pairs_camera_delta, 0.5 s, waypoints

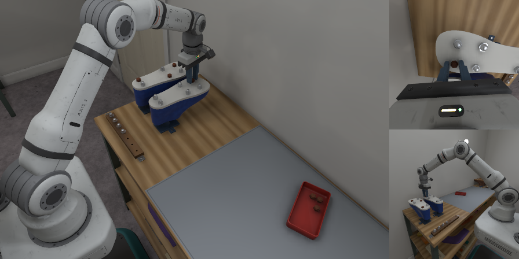R -9 -200 1087, -1 69 73, -65 54 -53, 24. Base. Camera 810, 2 -69 -73

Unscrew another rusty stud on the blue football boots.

position x=+0 y=+0 z=+0 rotation rx=-1.0 ry=+41.2 rz=+43.8 | base forward=+0 left=+0 turn_left=+0.0
